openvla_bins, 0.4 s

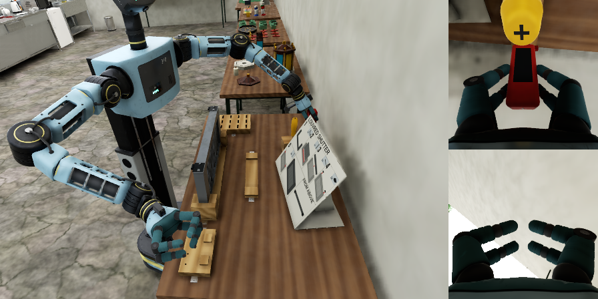R -70 210 577, 70 38 -61, 71 -46 53, 13, tips 19 -15 109, 19 15 109, -19 15 109, -19 -15 109. L 434 -159 1352, 58 66 48, 0 -59 81, 36, tips 18 26 130, 19 -26 131, -19 -26 130, -19 26 130. Base. Camera 892, -8 -81 -59

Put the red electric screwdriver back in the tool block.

128 128 128 128 128 128 29 128 128 128 128 128 128 128 128 128 128 128 128 128 130 129 128 128 128 47 128 128 128 128 128 128 128 128 128 128 128 128 128 128 128
